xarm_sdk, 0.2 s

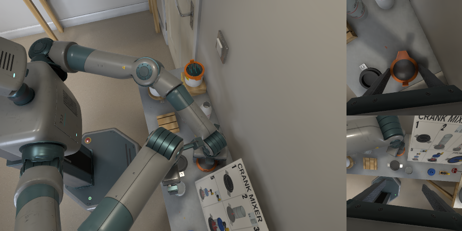R 470 -295 297, 0 0 -100, 0 -100 0, 128. L 637 -227 18, 0 0 -100, 96 -29 0, 95. Camera 479 -455 1062, 4 41 -91, 98 -18 -3
right.set_servo_cartesian([470.5, -294.7, 297.1, -179.9, 0.1, 0.0])
right.set_gripper_position(850)
left.set_servo_cartesian([636.7, -227.2, 17.8, 179.9, 0.0, 73.2])
left.set_gripper_position(628)

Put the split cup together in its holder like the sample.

right.set_servo_cartesian([470.4, -294.5, 297.3, -179.8, 0.1, 0.0])
left.set_servo_cartesian([636.7, -226.8, 59.9, 179.9, 0.0, 73.2])
left.set_gripper_position(561)
